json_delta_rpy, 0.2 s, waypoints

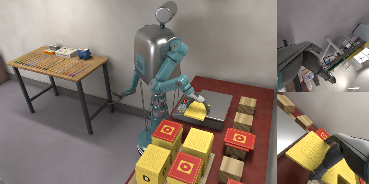R -18 -570 1018, 0 -3 -100, 62 -78 2, 96, tips 15 -22 117, 21 112 121, 4 111 122. L -379 236 739, -92 2 39, 39 1 92, 96, tips 15 12 123, 21 -106 124, 4 -106 125. Base. Camera -775 -1517 1933, 30 78 -54, 92 -40 -7

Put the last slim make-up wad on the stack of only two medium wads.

{"right": {"position": {"x": -60.8, "y": -6.1, "z": 9.6}, "rotation": {"roll": 0.3, "pitch": 0.5, "yaw": -0.1}, "thumb": {"thumb_x": -0.4, "thumb_y": 2.4, "thumb_z": 0.8}, "index": {"index_x": -0.2, "index_y": -5.1, "index_z": 2.0}, "middle": {"middle_x": 0.0, "middle_y": -2.1, "middle_z": 0.5}}, "left": {"position": {"x": 0.1, "y": 0.4, "z": 0.7}, "rotation": {"roll": -0.1, "pitch": -0.2, "yaw": 0.1}}, "base": {"forward": -0.5, "left": -0.4, "turn_left": 0.0}}
